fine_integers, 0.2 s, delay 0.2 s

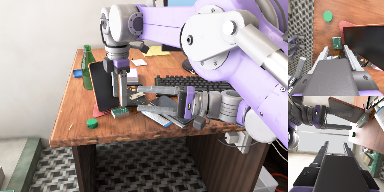R 556 335 115, 29 96 0, 0 0 -100, 49. L 654 391 67, 0 0 -100, 95 31 0, 53. Camera 7 416 437, 86 -14 -49, -15 -99 1
55551,33454,11540,-15606,2327,-2288,4901,65416,39101,6742,18381,25451,-9,5333

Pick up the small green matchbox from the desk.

55577,33377,11559,-15622,2341,-2293,4901,65741,38547,5902,18389,25434,3,5033
